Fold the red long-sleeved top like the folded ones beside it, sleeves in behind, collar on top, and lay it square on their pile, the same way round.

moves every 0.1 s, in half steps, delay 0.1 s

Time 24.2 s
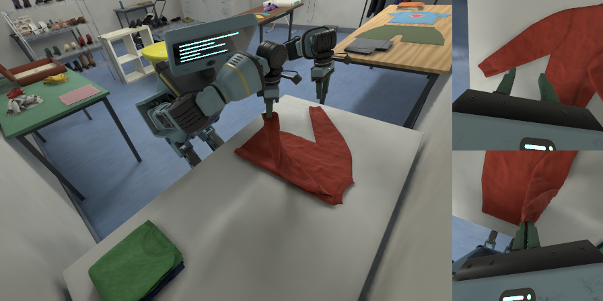C542 R529612420500600500496500400004e464581387 L592621459512599489432500427047e581594537

R508502548500480500500
R504512543500478500500e516496517
R503524540500478500500e513502512
R501540536500478500500
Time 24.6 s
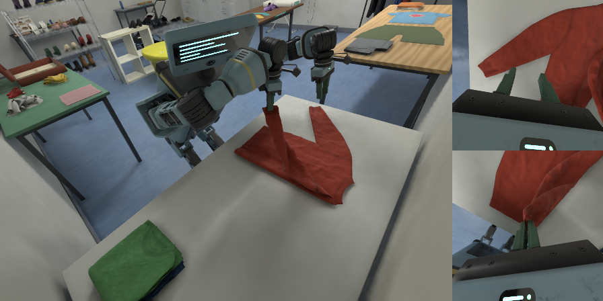C542 R531613431500600500512500401004e468581392 L592621459512599489432500427047e581594537

R501554534500478500500
R497566531500480500500
R494572528500480500500
R493562520500482500500
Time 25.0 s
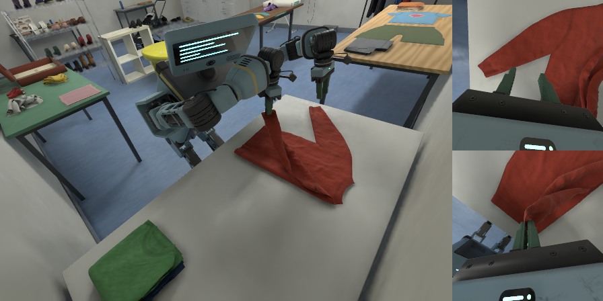C542 R531625439500600500528500404004e472586393 L592621459512599489432500427047e581594537

R494544513500488500500
R496524506
R498508501500498500500
hold
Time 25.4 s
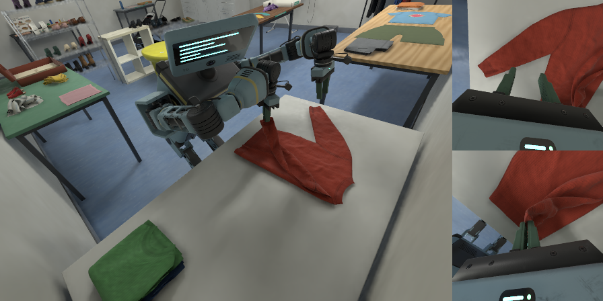C542 R530635442500600500537500407004e473592391 L592621459512599489432500427047e581594537

R500498500
hold
hold
R495512504500498500500
R490528506500494500500
